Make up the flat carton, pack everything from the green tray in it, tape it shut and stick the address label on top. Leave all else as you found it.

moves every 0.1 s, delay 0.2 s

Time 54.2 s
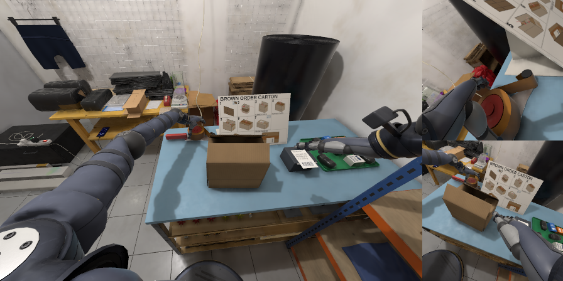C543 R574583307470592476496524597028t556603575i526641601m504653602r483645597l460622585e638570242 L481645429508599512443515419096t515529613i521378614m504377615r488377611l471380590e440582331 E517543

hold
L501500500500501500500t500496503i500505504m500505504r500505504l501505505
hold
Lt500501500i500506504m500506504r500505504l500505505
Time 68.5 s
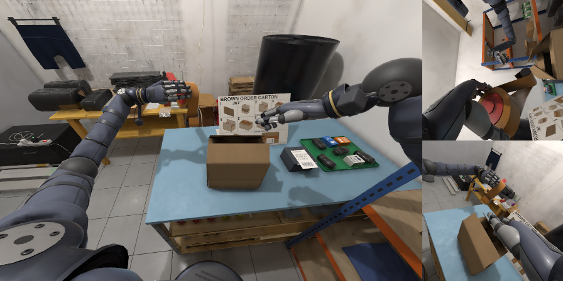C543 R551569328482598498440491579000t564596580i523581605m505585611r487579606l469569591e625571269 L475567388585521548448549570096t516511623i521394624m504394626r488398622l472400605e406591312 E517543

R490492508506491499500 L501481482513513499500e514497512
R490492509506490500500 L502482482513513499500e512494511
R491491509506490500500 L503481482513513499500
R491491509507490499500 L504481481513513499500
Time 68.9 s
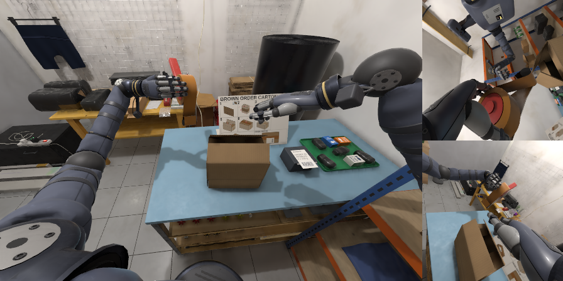C543 R547566332483598503430486570000t564596580i523581605m505585611r487579606l469569591e621570273 L475559381593513536462536585096t516511623i521394624m504394626r488398622l472400605e410589316 E517543

R489490509507489499500 L505483479513514499500
R489489509508488500500 L506484478512514499500
R489488510509487500500 L507485477512514499500
R489487511509486499500 L509487475511514499500
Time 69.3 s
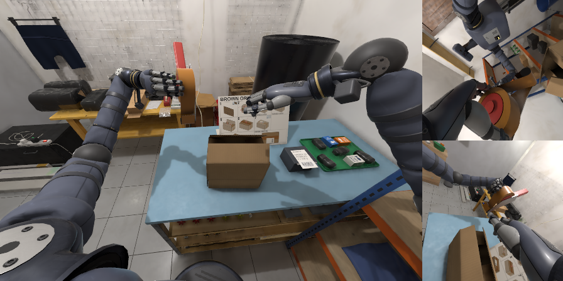C543 R541562337483598511418479554000t564596580i523581605m505585611r487579606l469569591e617569278 L478551370599506515484516597096t516511623i521394624m504394626r488398622l472400605e414586321 E517543

R489486511509485499500 L510490474510513500500
R489486512510485499500 L512493474508512500500e507498504
R490487511510485499500 L513497475506512499500e506501502
R491486510509484499500 L515502475504511499500
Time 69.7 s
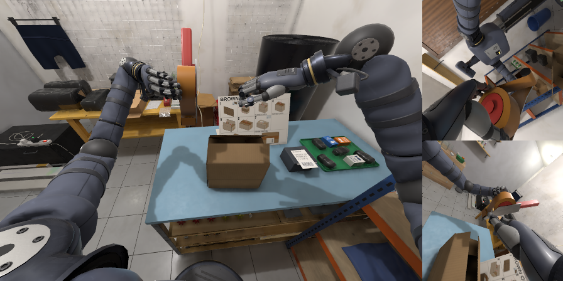C543 R537557342481596519410475535000t564596580i523581605m505585611r487579606l469569591e611567284 L481546360600504498502501600096t516511623i521394624m504394626r488398622l472400605e419583324 E517543

R492486510509484499500 L516506476501509500500t494465502r501507501
R493486510510485499500 L517510477499507500500
R493485510510485499500 L518514477497506499500
R494485510510485499500 L520519476495504499500
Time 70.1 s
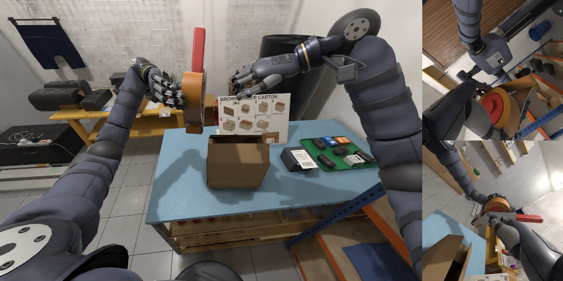C543 R532550348476593529404473505000t564596580i523581605m505585611r487579606l469569591e604564289 L488548347598505481519496598096t516511623i521394624m504394626r488398622l472400605e422586324 E517543

R495486509510485499500 L521523477493503499500e500524487
R496486508510485499500 L522528478490502499500e499526484
R497485508510484499500 L524533479488500499500e500531480
R498489506507488499500 L519527484490499499500e501526482
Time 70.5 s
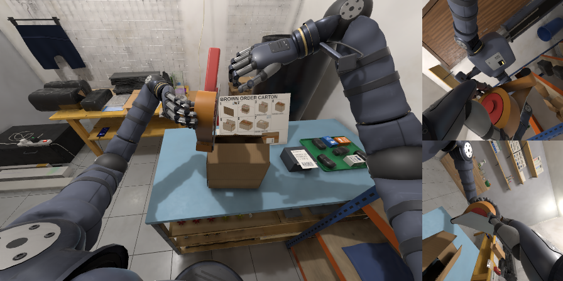C543 R530544352470589535405475481000t564596580i523581605m505585611r487579606l469569591e597559294 L496556338597502475525502597096t516511623i521394624m504394626r488397622l472400605e424595320 E517543

R499494502503495500500 L508512492
R500498500 L501501498499500500500
hold
Li498532504
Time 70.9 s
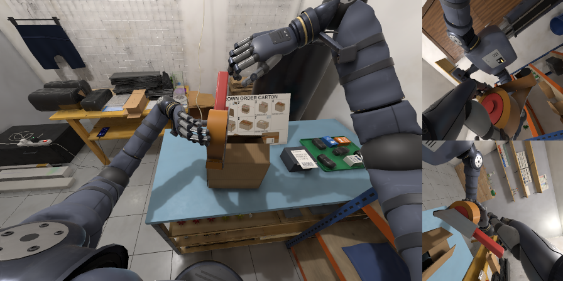C543 R528539355464585539410479463000t564596580i523581605m505585611r487579606l469569591e592554296 L504566332597498476524515596096t516511623i521394624m504394626r488398622l472400605e424605314 E517543

R496502501
R489506503
R479512506499500500500
R468518510498501501500
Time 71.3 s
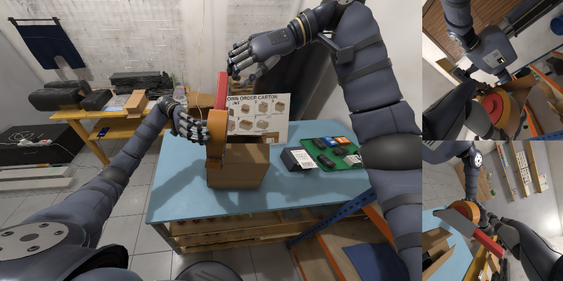C543 R527540355464585539409479463000t564596580i523581605m505585611r487579606l469569591e591554296 L504566332597498476524516596096t516511623i522395624m504394626r488398622l472400605e424605314 E517543

R464521512498501501500
R465521512498501501500
R472520511
R482519511e490502503
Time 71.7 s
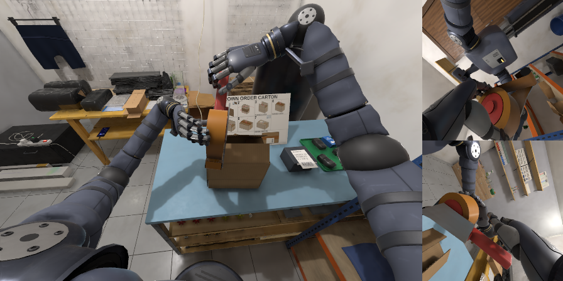C543 R514548360464586536409477465000t564596580i523581605m505585611r487579606l469569591e584557299 L504566332597498476524516596096t516511623i522395624m504394626r488398622l472400605e424605314 E517543

R493516511500500501500e497497502 L501499499
R502513510e502498500
R506510507
R509507504
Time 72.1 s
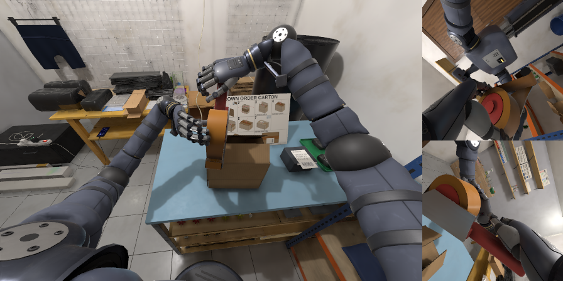C543 R507556365463586535410476465000t564596580i523581605m505585611r487579606l469569591e578558300 L504566332597498476524516596096t516511623i522395624m504394626r488398622l472400605e424605314 E517543

R509504502
R508502500
R505500500
hold
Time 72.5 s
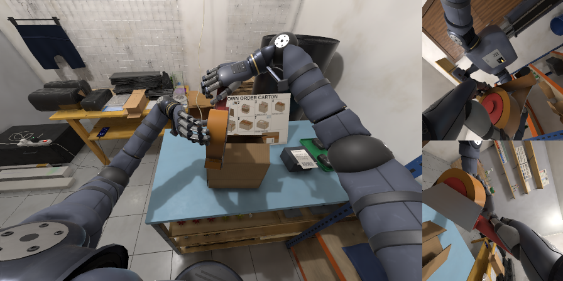C543 R510559367463586536410475465000t564596580i523581605m505585611r487579606l469569591e580559300 L504566332597498476524516596096t516511623i521395624m504394626r488398622l472400605e424605314 E517543

hold
hold
Ri499487493m500485492r501486492l501489494
hold
Ri499488492m500486492r501487492l501490493
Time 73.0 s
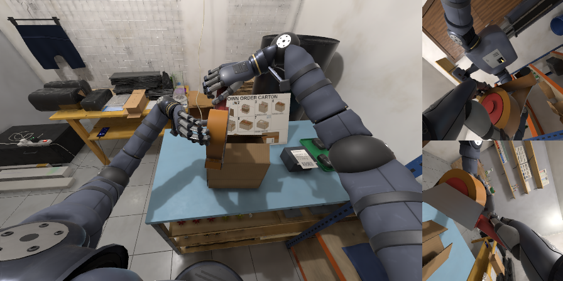C543 R511559367463586536409475465000t564596580i523581605m505585611r487579606l469569591e580559300 L504566332597498476524516596096t516511623i522395624m504394626r488398622l472400605e424605314 E517543

R500500499i500490491m500489490r500489490l501492492
Ri500500501m500490490r500491490l501493491
Ri500503503m500492489r500492489l501495491
Rm500493489r501494489l500502502
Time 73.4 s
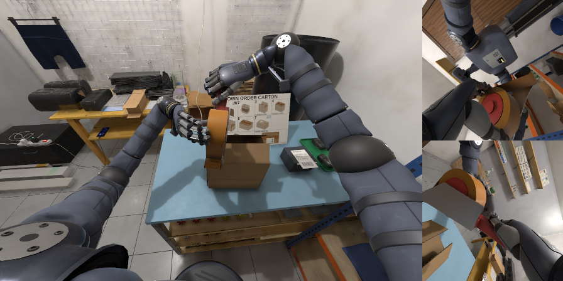C543 R511559367463586536409476465000t565596580i522565595m505566600r487561594l470555582e580559300 L504566332597498475525516596096t516511623i522395624m504394626r488398622l472400605e424605314 E517543

Rm501493488r501494489
Rm500493488r500494489
Ri500498498m500500499r499500500l500499499 L500499499500499499500
Ri500497497m500499499r500500499l500499498
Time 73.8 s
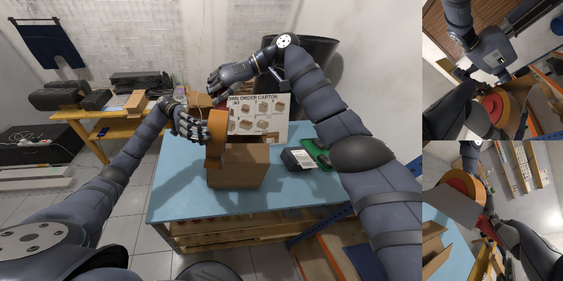C543 R511559367463586536409476465000t565596580i522568598m505555585r488552580l471553579e580559300 L504566332597498475525516596096t516511623i522395624m505394626r488398622l472400605e424605314 E517543

Ri500496497m500499498r500500498l500498498 Lt494464501m502519501r502506501
Ri500495496m500499497r501499498l500498498
Ri500495495m500499496r500499497l500498498
Ri500495495m500499496l500498498
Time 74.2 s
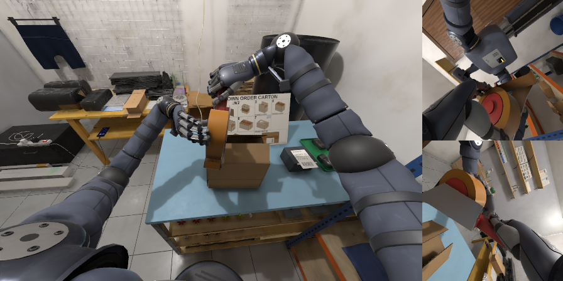C543 R511559367463586535410476465000t565596579i522565596m505553583r488550577l471553578e580559300 L504566332597498476524516596096t516511623i522395624m505394626r489398622l472400605e424605314 E517543

Ri500496496r500499497l500499498
Ri500497497m500498496r500499497
Ri500497497r500499497l500499498
Ri500497497r500499497
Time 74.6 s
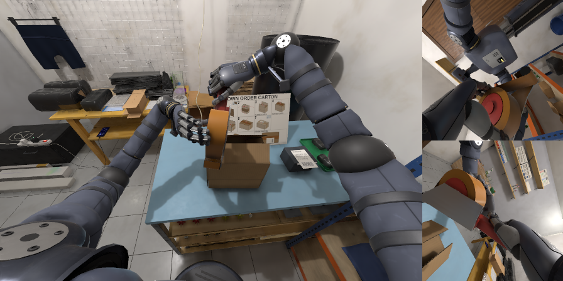C543 R511559367463586536410476465000t565596579i522559591m505552582r488549576l471550575e580559300 L504566332597498476524516596096t515511623i522396624m505395626r489398622l472400605e424605314 E517543

R499500499i500497496m500499496r500499497 Lt496464502i497530504m501518501
Ri500497496m500499496l500499498
R498500500r500499497
R497500500i500497496m500499496
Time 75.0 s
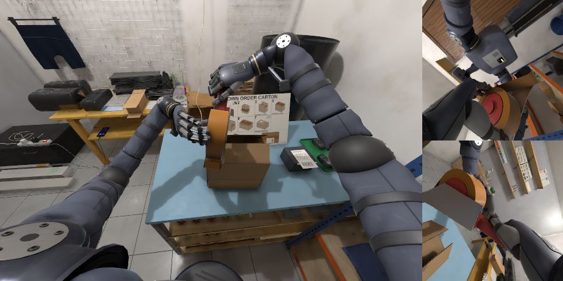C543 R511559367463586536410476465000t565596579i522557589m505551581r488548575l471549574e580559300 L504566332597498476524516596096t515511623i522395624m505394626r489398622l472400605e424605314 E517543

R497500499r500499497l500499498
R497500499m500499496
R497501499i500497496m500499496r500499497
R497501499m500499496l500499498
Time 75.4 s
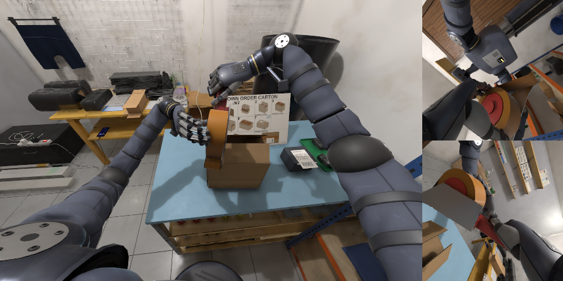C543 R510559367463586535410475465000t566596579i522555587m505550580r488547574l471548572e580559300 L504566332597498476524516596096t516511623i522395624m505394626r489398622l472400605e424605313 E517543

R496501499r500499497
Ri500498496m500499496r500499496
R497501499i500498496
Ri500498496m500499495
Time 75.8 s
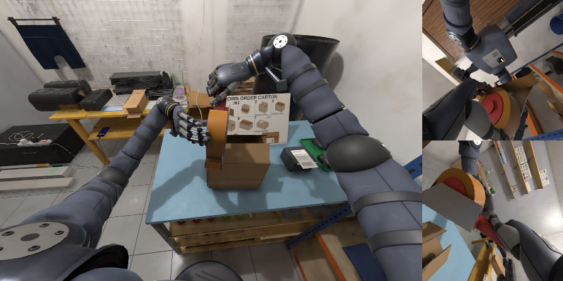C543 R509559367463586535410475465000t566595579i522553586m505549580r488546574l471547570e579559300 L504566332597498477524516596096t516511623i522395624m505394626r489397622l472400605e423605313 E517543

Ri500498496
Ri500498496l500499498 Lt497464502m500519501r500506501
Ri500498496m500499495
Ri500498496
Ri500498496
R499500498i500498496
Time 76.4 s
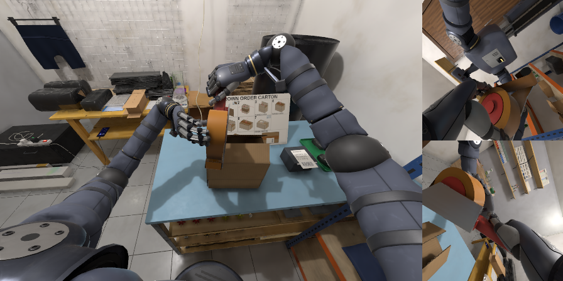C543 R509559367463586535410475465000t566596579i522551585m505548579r488545573l471547569e579559300 L504566332597498477523516596096t516511623i522395624m505394626r489397622l472400605e423605313 E517543

Rm500499495
Ri500498496
Rr500499496
hold
Ri500498496
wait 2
Ri500498496m500499495r500500496l500500498 L501499500t498482503i498515504m500510501r500503501
Lt501500500i500501500m500500501r500500501
Lt500501500i500499499m500499499r500499500l500499499
Ri500498496r500500496l500500498 Lt500503499i500498498m500498498r500498499l500498499
Lt498503499i499497498m500496497r500496498l500496498
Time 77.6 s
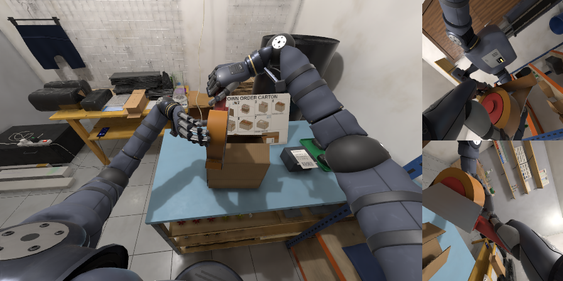C543 R508559367463586535410475465000t566596579i522549584m505546578r488544572l471546568e579559300 L504566332597497477524515596096t516511623i522393624m505393626r489396622l472400605e423605313 E517543

Ri500498496 Lt498506497i499492495m500492495r500492496l500493496
Lt498514493i499484490m499488492r499486492l500487490
Lt499517489i499484489m499486490r499484489l499484487
Lt498511492i499492494m499491493r499488492
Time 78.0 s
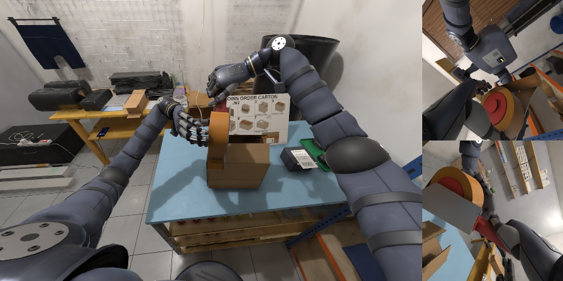C543 R508560367463585536410476465000t566595579i522548584m505546578r488544572l471546568e579560300 L504566332597497476524515596096t516517621i522389621m505388623r489392620l472395602e424605313 E517543

Ri500498495 Lt498503497
Lt500499500
Lt501499500l500499499
Rr500500496
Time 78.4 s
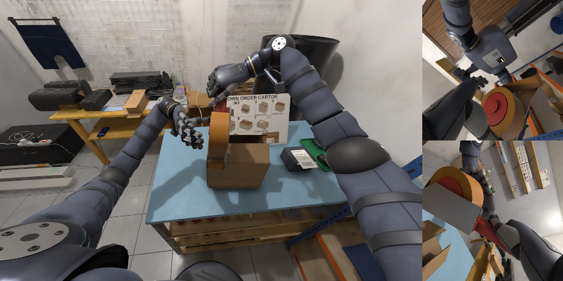C543 R508560367463585537410476465000t566595579i522548583m505546578r488544572l471546568e580560300 L504566332597497476524515596096t514532612i521375611m504375613r488376610l471380590e424605313 E517543

hold
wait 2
L495499500
L486499501499501501500
L477499503498501501500
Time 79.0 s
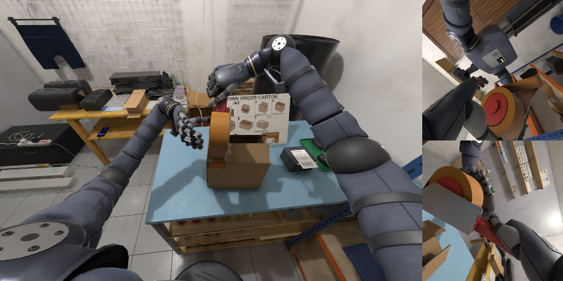C543 R508560367463585537410476465000t566595579i522547583m505545578r488543572l471546568e580560300 L504566332597497476524516596096t515531612i521375611m504375613r488375610l471379589e424605313 E517543

L469499504498501501500e482494494
L470499503498501501500e482494494
L477499502498501501500e487496495
L487500501
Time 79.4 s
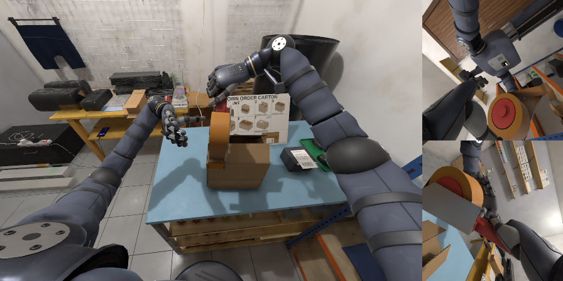C543 R508560367463585537410476465000t566595579i522547583m505545578r488543572l471546568e580560300 L494566333597498475525518595096t515531612i521375612m504375613r488375610l471379589e418604312 E517543

L495500501
hold
L500499499
hold
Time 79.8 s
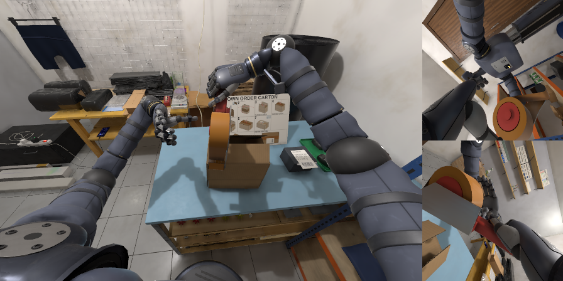C543 R508560367463585537410476465000t566595579i522547583m505545578r488543572l471546568e580560300 L487566334597498474525520595096t515531612i521375612m504375613r488375610l471379589e415603310 E517543

Lt505497502i501499500
Lt533476508i502494497m500496500r499498499
Lt558445501i504488492m500487498r498495498l498499499
Lt558417482i504485488m500477492r497486493l494499498
Lt526405462i504489490m501479490r496486492l491499499
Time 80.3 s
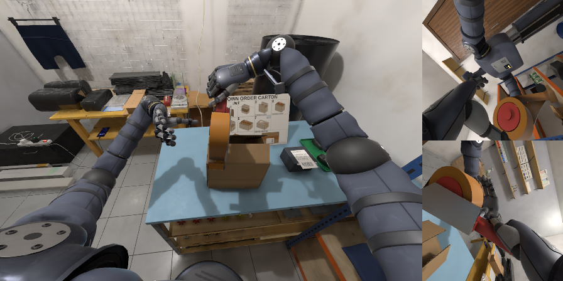C543 R508560367463585537410476465000t566595579i522547583m505545578r488543572l471546568e580560300 L488566334597498474525520595096t537518618i522371610m504372613r487374609l471379589e415603310 E517543

Lt487418459i502493493m501489494r497487491l493501501
Lt472450475
Lt477478491m500498499r499497497l498500500
Lt488494500m500498498r499499498
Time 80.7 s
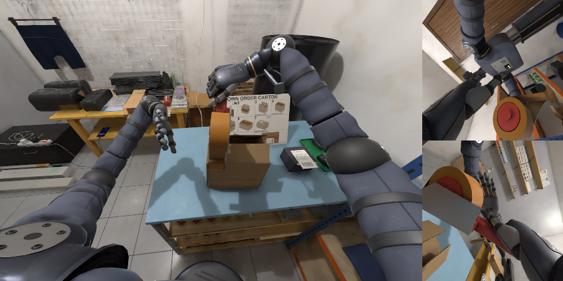C543 R508560367463585537410476465000t566595579i522547583m505545578r488543572l471546568e580560300 L488566334597498474525520595040t574408577i527357597m505349604r483356599l462379589e415603310 E517543

Lt494498501r499498498 B498500504
Lr500499498 B491500516
Lr500498498 B481499532
R496497496m500500495 Lr500501500 B473499548
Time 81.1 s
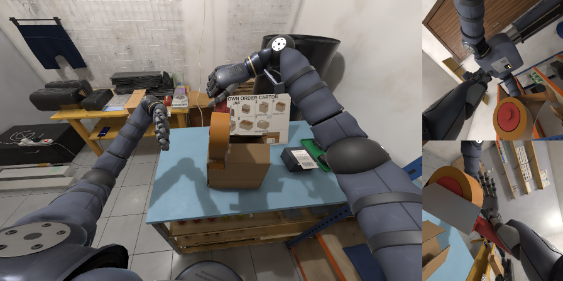C543 R508560367463585537410476465000t566595579i522547583m505545577r488543572l471546568e579560300 L487566334597499474525520595030t557396574i527356597m505347602r482356599l461380589e414603310 E517543

L495498495 B467498558
R497497496 Ll500500499 B463498565
R500498498 Lr500499500 B462498566
R502498499498500500500 Ll500501500 B464498563
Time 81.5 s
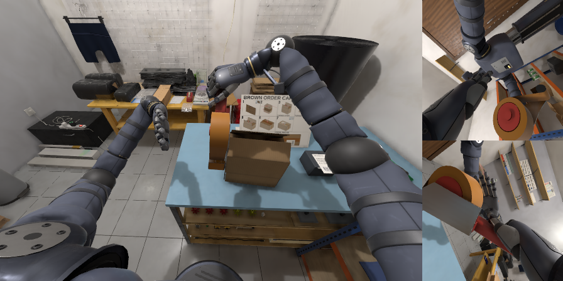C543 R508560367463585537410476465000t566595579i522547583m505545577r488543572l471546568e582560300 L487566334597498474526520595029t555396574i527356597m505347602r482356598l461380589e418603315 E517543

Ll499496495 B468498555
B475499542
B484499526
R505500501 B494500511
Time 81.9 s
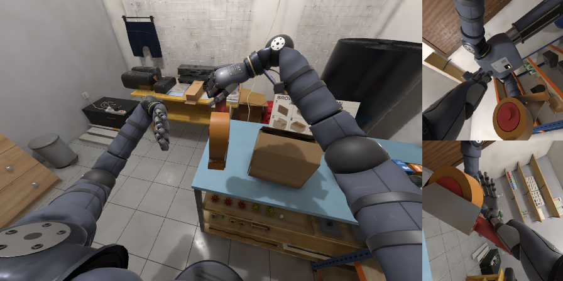C543 R508560367463585537409476465000t565595579i522547583m505545577r488543572l471546568e581560301 L487566334597498474525520595029t555396574i527356597m505347602r482355597l461381590e417603314 E517543

R506501502 L505501503
hold
Rm500500497r500500498
Rm500500496r500500497
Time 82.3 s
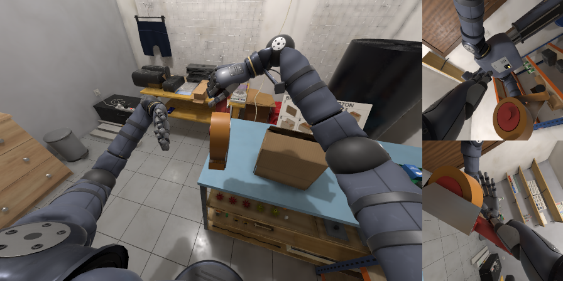C543 R508560367463585537409476465000t565595579i522547583m505545577r488543572l471546568e579560300 L488566334597499474525520595029t555396574i527356597m505347602r482355598l461379588e414603310 E517543

Rm500500495r500500496
hold
L501500500
hold
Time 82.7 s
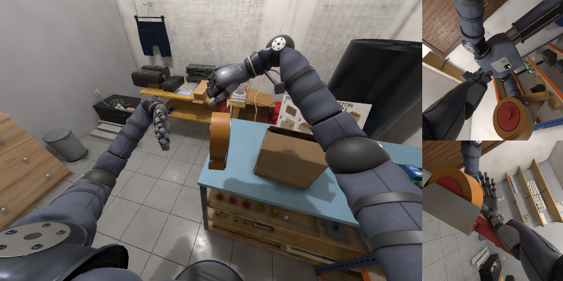C543 R508560367463585537410476465000t565595579i522547583m505545577r488543572l471546568e580560300 L488566334597498474525520595029t555396574i527356597m505347602r482355598l461379588e415603311 E517543

Ri500498495
R500498499500501499500 L500499498
R503492503502507497500 L505495497499497503500
R507486507502513494500 L511492496499494506500
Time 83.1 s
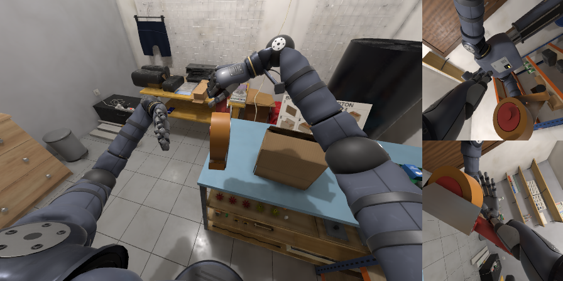C543 R508560367463585537410476465000t565595579i522547583m505545577r488543572l471546568e579560300 L488566334597498474525520595029t555396574i527356597m505347602r482355598l461379588e415603310 E517543

R509483507502515493500 L513491494498492506500
R509483506502515493500m500500495 L513491494497492506500
R508483506502515493500i500499496m500500497r500500498 L514493496497492506500
R508484507502515493500m500500496r500500497 L515494497497491506500e498500498
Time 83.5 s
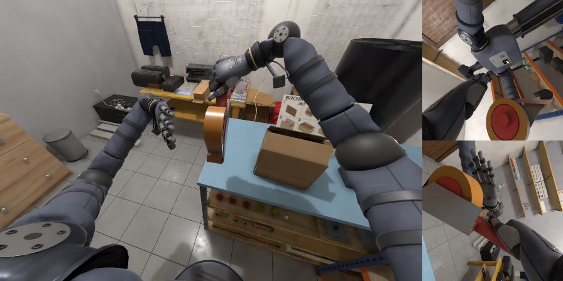C543 R511556370476585546404484479000t565595579i522546583m505545577r488543572l471546568e582556299 L492564333598505482517524596029t555396574i527356597m505347602r482355598l461379588e413602310 E517543

R509486507502516492500i500498495m500500494r500500496 L516495497496491505500e502505497
R510487506503516493500 L518496497495490505500e501504498
R510487505503515493500 L519498497495490505500
R510488506502515493500l500500498 L519499498494489505500
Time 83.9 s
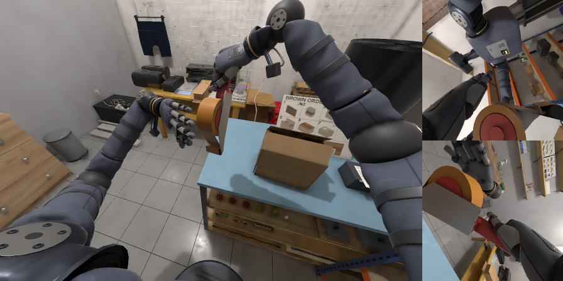C543 R516549374501584555400498505000t565595579i522546582m505545577r488543572l471546568e584548298 L500561332599514496499531595029t555396574i527356597m505347602r482355598l461379588e412602309 E517543

R509489505502515493500 L520500499493489505500
R509490505503515493500 L521501500493489504500
R509491505503515493500 L523502500493488504500
R510492505502516493500 L525504500492487505500
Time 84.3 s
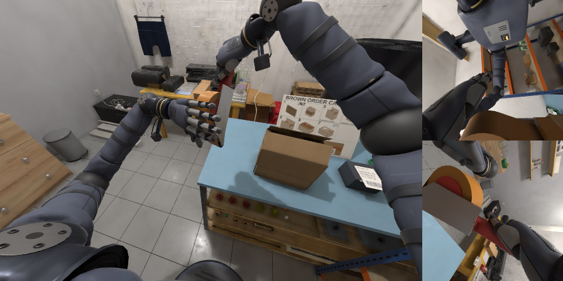C543 R522544377523579557404508528000t565596579i522546582m505545577r488543572l471545568e584541297 L508561332597523511481539590029t555396574i527356597m505347602r482355598l461379588e411602309 E517543

R511493504502516493500l500500498 L526506501491487505500e496493503
R511493504503515494500e492484498 L526507502491487504500e497491504
R511494504503514494500 L526507503490487504500
R512495503503514494500 L527508503490486504500
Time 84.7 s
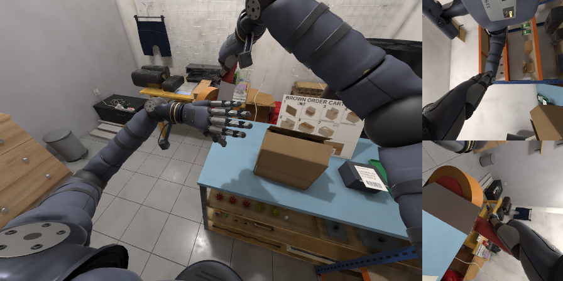C543 R527541380545572553415516551000t565596579i522546582m505545577r488543572l471545568e580534297 L520564333591532526461548579029t555396574i527356597m505347602r482355598l461379588e410600309 E517543

R511497503502514494500 L528509504490486503500
R510497503502514494500e488488497 L528510505489487503500
R510498502502513495500e489484496 L527511505489487503500
R511498501502512495500e490484495 L527512505489487503500
